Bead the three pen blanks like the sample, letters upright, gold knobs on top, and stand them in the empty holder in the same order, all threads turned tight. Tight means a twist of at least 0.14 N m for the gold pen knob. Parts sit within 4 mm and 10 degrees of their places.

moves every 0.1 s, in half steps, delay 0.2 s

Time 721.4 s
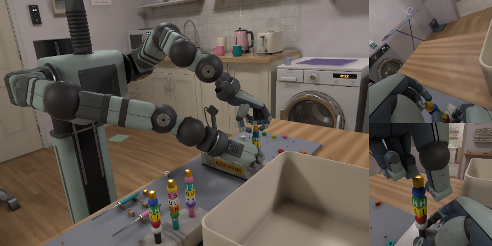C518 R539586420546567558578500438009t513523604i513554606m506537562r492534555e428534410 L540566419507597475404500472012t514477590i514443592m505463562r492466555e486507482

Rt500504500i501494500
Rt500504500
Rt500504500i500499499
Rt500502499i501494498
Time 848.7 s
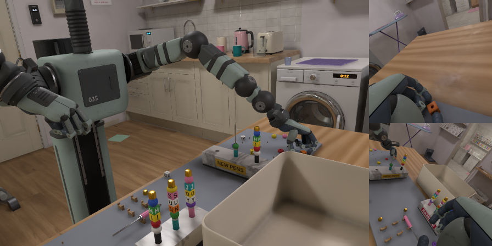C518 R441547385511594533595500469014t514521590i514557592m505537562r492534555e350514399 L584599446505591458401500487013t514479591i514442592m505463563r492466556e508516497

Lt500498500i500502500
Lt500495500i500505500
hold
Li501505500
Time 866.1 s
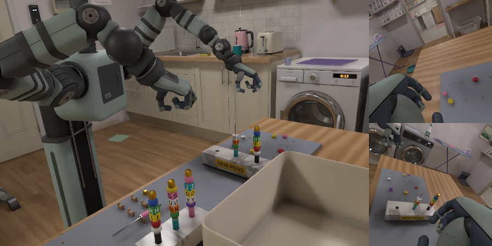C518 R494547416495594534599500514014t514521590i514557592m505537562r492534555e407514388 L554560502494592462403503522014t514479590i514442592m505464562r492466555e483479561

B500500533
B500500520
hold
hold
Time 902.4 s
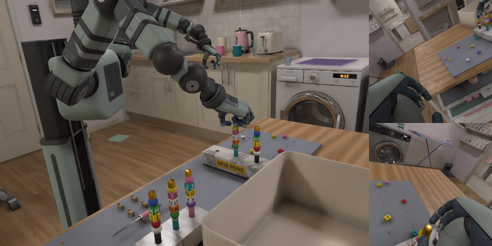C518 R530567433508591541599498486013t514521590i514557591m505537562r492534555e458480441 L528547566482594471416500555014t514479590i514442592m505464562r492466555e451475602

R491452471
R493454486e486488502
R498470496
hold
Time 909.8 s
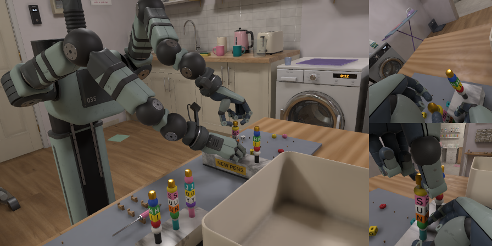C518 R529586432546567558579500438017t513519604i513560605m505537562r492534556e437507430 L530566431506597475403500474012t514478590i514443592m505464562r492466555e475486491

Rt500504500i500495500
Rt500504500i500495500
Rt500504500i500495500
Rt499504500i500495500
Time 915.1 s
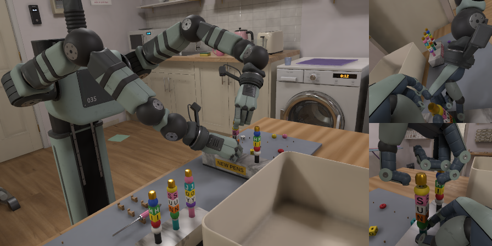C518 R529586432546567558579500438002t513528604i513548605m506538553r492536547e437507430 L530566431475597505519500598017t514481591i514440592m506464562r492466555e508502509

Rt501511497i501490496 L497494504502454499500
L495494504502424499500
L497496504501402497500
L498496505501394497500
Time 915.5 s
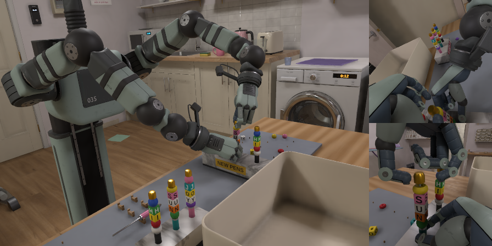C518 R529587432546567558579500438002t513528604i514548606m505538553r492536547e437507430 L530565430474597501503500600017t514481591i514440592m506464562r492466555e506496511

L498498505501390497500
L499498503499390498500
L499500503501390497500
L496500502501390497500
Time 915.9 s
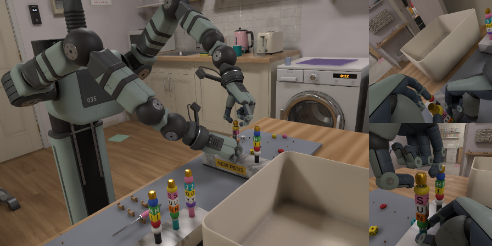C518 R529586432546567558579500438002t513529604i513548605m506538553r492536547e437507430 L530565431480597483433499575016t514481591i514440592m506464562r492466555e493482512

L494500501501394497500t500499500i500502500
L492504502499412498500i500501500
L494506501500434500500t501496499i501504499m500500499r500500499
L496504500500464500500t500498500i500502500m500500501r500500501
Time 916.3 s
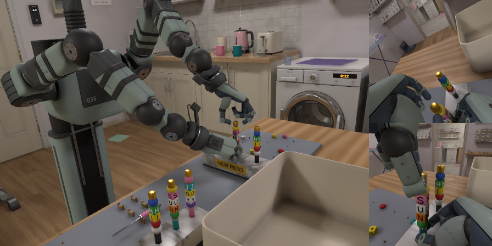C518 R529586432546567558579500438002t513529604i513548605m505538553r492536547e437507430 L531565431499597474400500505016t514481591i514441592m506464562r492466555e478481498

Lt500497499i500503499m499500500r500500499
Lt500501500i500500501m500500501r500500501
Lt500500499i500502500
Lt500500501
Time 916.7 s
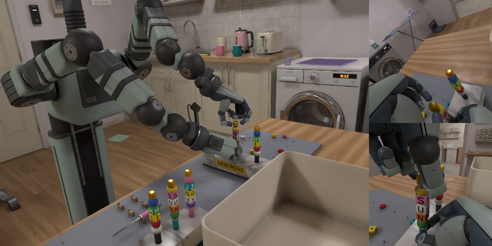C518 R529586431546567558579500438002t513528604i513548605m505538553r492536547e437507430 L530566431507596475403500474012t514478590i514444591m505464562r492466555e474486490

Lt501496501i501505500
Li501505500
Lt500496500i500505500
Lt500497500i500505500
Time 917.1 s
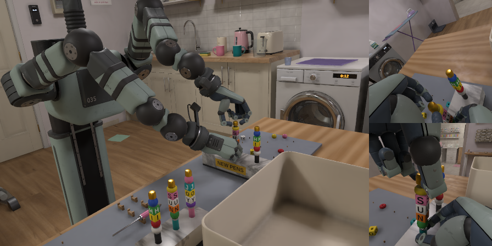C518 R529586431546567558579500438002t513528604i513548605m506538553r492536547e437507430 L530566431507596475403500474010t514477591i515446592m506464562r492466556e474486490

Li501505500
Lt500497500i501505500
Lt500500499i500502499r500500499
Lt501496497i501504497m500500498r500500498
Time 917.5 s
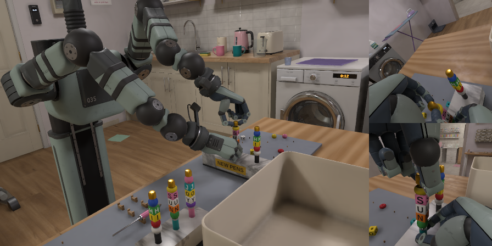C518 R529586431546567558579500438002t513528604i513548605m505538553r492536547e437507430 L530566431507597475403500474004t515474591i515451592m506464562r492466556e474486490

Lt501492495i501507495m500500497r500500497
Lt501491495
Lt501490496i502509496m500500497r500500498
L498498501500504500500m500500497r500500498
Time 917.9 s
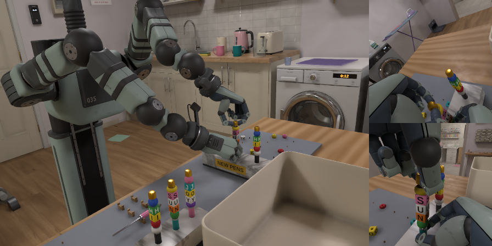C518 R529586431546567558579500438002t513528604i513548605m506538553r492536547e437507430 L530566431507597475403500474002t515473590i516453591m506464560r492466554e474486490

L498498501500522500500r500500498
L501496502500542500500i499509494m500500497r500500498
L504496503500564500500i498509494r500500498
L503496501501580502500
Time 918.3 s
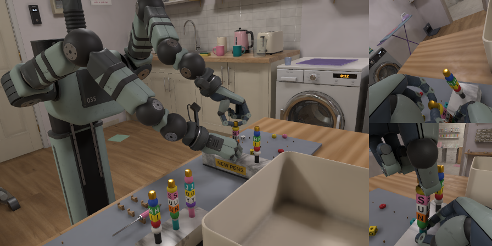C518 R529586431546567558579500438002t513528604i513548605m506538553r492536547e437507430 L530566431504597475401500485001t514472590i520453592m506464557r492466551e475485492

L500496500499588503500t503491496i496509494m500500498r500500498
L499496498498590501500
Rt501509497i502491497 L499496498498590501500
Rt501506498i501494498r500500501 L498498496498590501500m500499499r500499499
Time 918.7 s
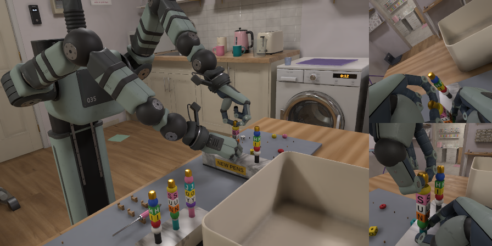C518 R529586432546567558579500438002t514528604i513548605m506538553r492536547e437507430 L530566431489597477409500542001t514472590i520454592m506464555r492466549e484480504

Rt500505499i500496499m500499502r500499502 L496498497498590501500i501509495m500499499
Rm500499503 L496498497499590503500
Ri501495499r500499502 L496498497501590502500
Rt500507498i501494498 L496498497500588500500r500499499
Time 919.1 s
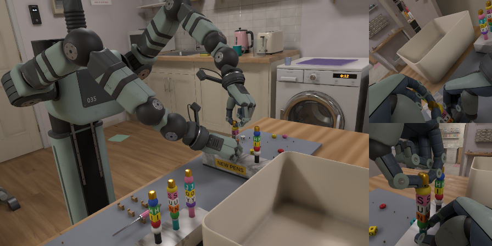C518 R529586431546567558579500438002t514527605i513548605m506537554r492536548e437507430 L530566430477597488454500589002t516472590i517453592m506463553r492465548e497484512

Rt500508498i501493498 L496498500498574501500
Rt500509497i501493497m500500499 L494498501498556501500t502493497i499508495
Rr500501499 L495498503500532500500t500498499i499503499
Ri501492497m500501498 Lt500501500i500499500r500501501
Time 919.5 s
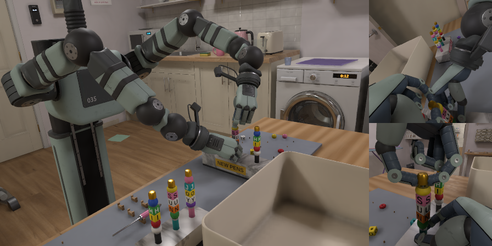C518 R529586431546567558579500438002t514528605i513548606m506537556r492535549e437507430 L530566431475597503510500599002t516472590i519454592m506463553r492464547e506498510

Rt499509497r500501498
hold
Rt499510497m500500499 Lt500501500i500499500
Lt500503500i500496500m500500501r500500501
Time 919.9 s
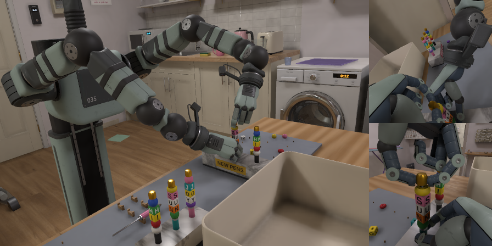C518 R529586432546567558579500438002t514528604i513548605m506538554r492536548e437507430 L529566431475597505520500598004t516474591i518452592m506463553r492465548e508502509

Rt500510497 Lt499507500i500491500m500501503r500501503
Lt498510501i498488499m500500505r500501505
Rt500508498 Lt498506500i497492499m500500505r500501505
Rt501505499i501495499m500500501 Lt499501500m500500505r500500504
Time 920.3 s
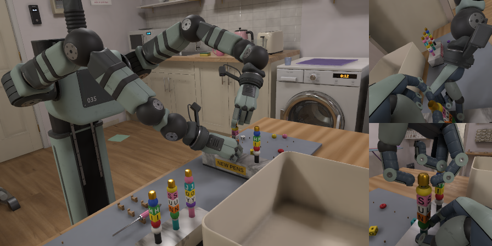C518 R529586432546567558579500438002t513528604i513548605m506538553r492536547e437507430 L530566431475597505519500598011t515479591i519446592m506463555r492466550e508502509

Rm500499502r500499501 Lt500498499i498499500m500500504
Rm500499503r500499502 Li498500500m500500503r500500502
hold
L498496501500496500500
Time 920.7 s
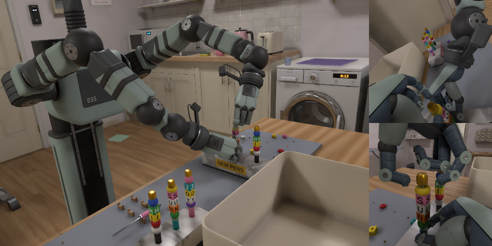C518 R529586432546567558579500438002t513528605i513548606m506537554r492536548e437507430 L530566431475597505519500598018t514482591i515440591m506463561r492466554e508502509

L498494501500478500500
L496494502500454500500
L496494502500424500500
L498496505501402497500
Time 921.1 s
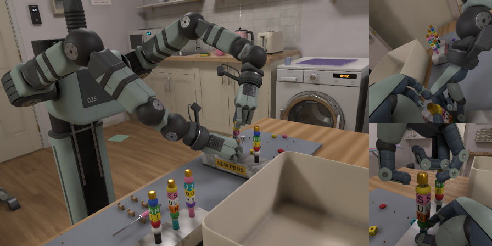C518 R529587432546567558579500438002t514528605i514548606m506537556r492535549e437507430 L530566430474597502508500600017t514481590i514440591m506463562r492466555e507500510

L499496507501394497500
L498498505501392497500
L497498504501390497500
L496500502501390497500
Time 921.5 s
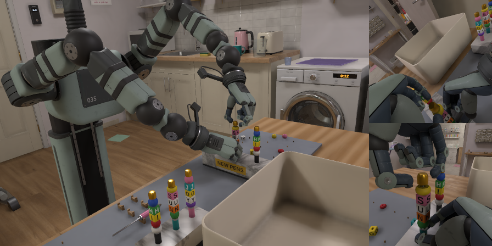C518 R529586432546567558579500438002t514528605i514548606m506537556r492535549e437507430 L530565431479596485441500581017t514481590i514440591m506463562r492466555e497484513

L496500502501390497500
L496500500501394497500t500499500i500501500
L494502501499412498500
L493506499500434500500t500497499i500503499r500500499
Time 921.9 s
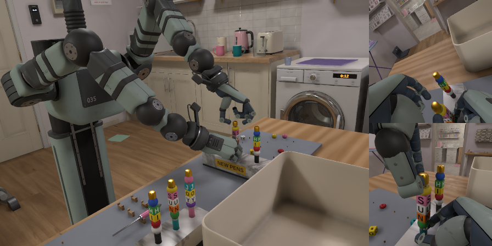C518 R529586432546567558579500438002t514528605i514548606m506537556r492535549e437507430 L531565431496597475401500514017t514481590i514440591m506463562r492466555e481480502

L496506500500464500500t500499500i500501500r499500500
L496502500500488500500r499500500
Lt500496499i500504499m500500499r500500499
Rt499505498m500500501r500500501 Lt500500501i500501500m500500501r501500500
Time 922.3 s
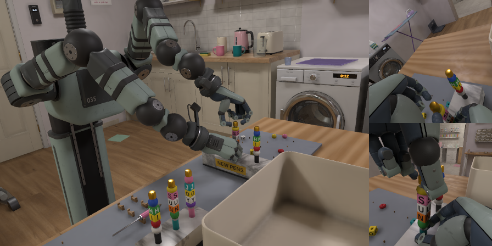C518 R529586431546567558579500438002t514528605i514548606m506537556r492535549e437507430 L530566431507596475403500474014t514479590i514442591m506463562r491466555e474486490

Lt500499500i500501500
Li500500501r500500501
Lt500496500i500504501
L498498501
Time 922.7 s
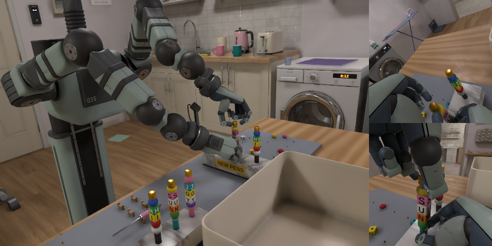C518 R529586432546567558579500438002t513528604i514548606m506537557r492535550e437507430 L530566431507597475403500474012t514478590i514444591m506463562r492466555e473486490

Lt500496500i500505500
L498498501500504500500i501505500
L498498501500520500500t501498500i501505500
L500498500500542500500t501498500i501505500
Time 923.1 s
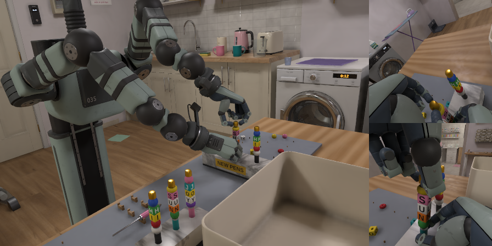C518 R529586432546567558579500438002t513528604i514548606m506537557r492535550e437507430 L530566431507597475403500475007t514475590i515448592m506463563r492466556e473486490

L501498502500566500500t500501500i500505500
L501498502500582500500t500499499i500502498m500500499
L500498500499588503500t500495497i501505496m500500497r500500498
L499498498499588503500t501491496i502507495
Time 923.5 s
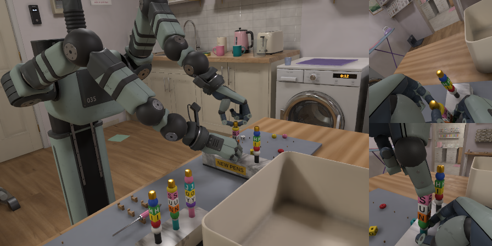C518 R529586432546567558579500438002t513528604i514549606m506537557r492535550e437507430 L530566431498597475401500511004t515475591i515453593m506463563r491466556e477482496

L498498496498590501500t500494497i501505497m500500497r500500497
L496496495498590501500t500498499i500502499m500500497
L496496495498590501500r500500498
Rt501505499 L496496497500590500500m500500497r500500498
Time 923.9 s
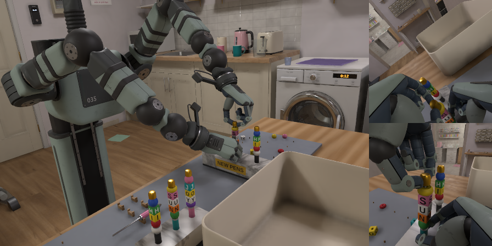C518 R529586432546567558579500438002t512528604i514548606m506537557r492535550e437507430 L530566431482597481427500569003t514473590i516453591m506463559r492466553e490481509

L494498496500590500500t501496499i501505499r500500498
L494498496498588501500m500500497r500500498
L495498498498574501500i501505498r500500498
L496500500500556500500i500503498
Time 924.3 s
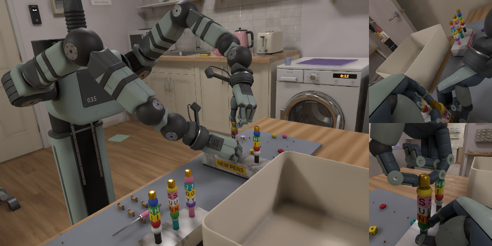C518 R529586432546567558579500438002t513527604i514548606m506537557r492535550e437507430 L530566430475597496485500599003t514473590i516453592m506463556r492466551e502490512

L495500503500532500500t500499499i500501499m500500501r500500501
Lt499500500i500499500
Lt500501500
L496498500t500501500i500499500
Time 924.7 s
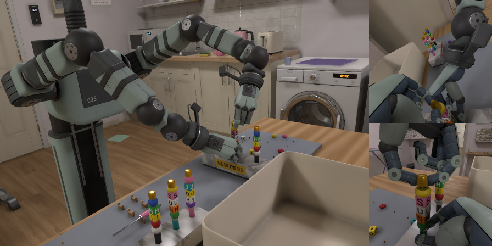C518 R529587432546567558579500438002t513527605i514548606m506537557r492535550e437507430 L530566431475597505520500598003t515474590i515453592m506463555r492466550e508502508

Lt500502500i500498500
Lt500504500i500496500
Lt499507501i499492500m500500502r500500501
Lt499508500i498490499m500500504r500500503
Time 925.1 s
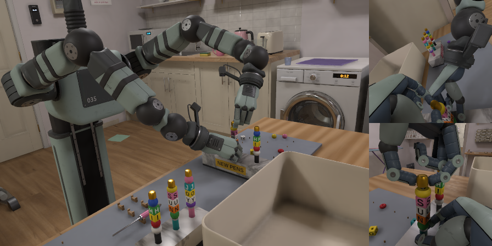C518 R529586432546567558579500438002t513527604i514548606m506537557r492535550e437507430 L530566430475597505520500598006t514475590i515451592m506463556r492466551e508502508

Lt500505500m500500505r500500504
Lt500501500m500500504
Lt500498500i500498500
Lm499500502r500500501
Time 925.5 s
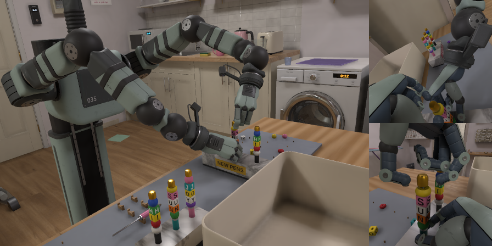C518 R529586432546567558579500438002t513527604i514548606m506537557r492535550e437507430 L529566430475597505519500598018t514483591i514441591m506463560r492466554e508502508

hold
L496496502500496500500
L496496502500478500500
L498494501502452499500
L497494504502424499500
